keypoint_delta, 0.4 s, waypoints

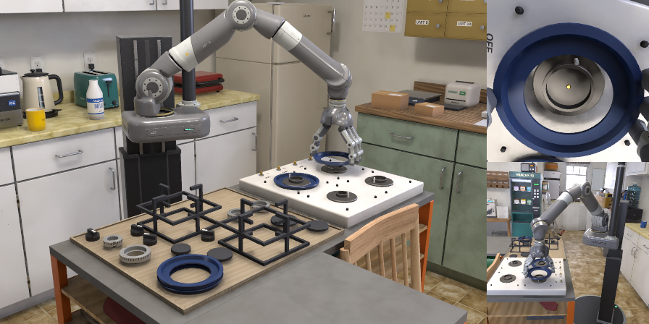R 332 546 1856, 0 100 0, 82 0 -58, 147, tips 0 -86 177, 30 79 179, 0 85 178, -30 80 178. Base. Camera 645, 0 30 96, 100 0 0

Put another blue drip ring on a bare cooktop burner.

R500530499512501491488501508t500523505i500492502m500479505r500488503
